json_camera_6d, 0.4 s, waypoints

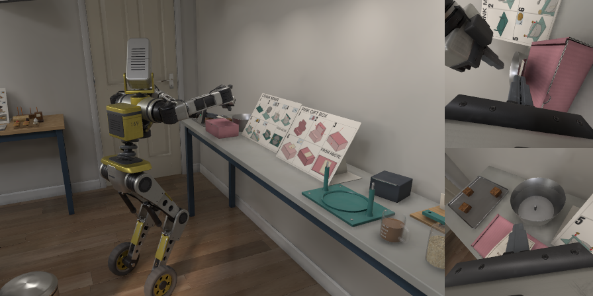R 47 -254 2310, 26 42 87, 94 10 -33, 0. L -43 -206 2290, 94 10 34, -18 96 22, 0. Base. Camera 632, -1 -95 -31
{"right": {"position": [0.047, -0.254, 2.310], "rotation": [0.225, -0.901, 0.371, 0.938, 0.097, -0.332], "gripper": 0.000}, "left": {"position": [-0.043, -0.206, 2.290], "rotation": [0.302, 0.267, -0.915, -0.183, 0.958, 0.220], "gripper": 0.000}, "base": [0.000, 0.000, 0.000]}

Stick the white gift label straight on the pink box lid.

{"right": {"position": [0.044, -0.232, 2.316], "rotation": [0.225, -0.901, 0.371, 0.938, 0.097, -0.332], "gripper": 0.000}, "left": {"position": [-0.046, -0.180, 2.296], "rotation": [0.300, 0.268, -0.916, -0.183, 0.958, 0.220], "gripper": 0.000}, "base": [0.000, 0.000, 0.000]}
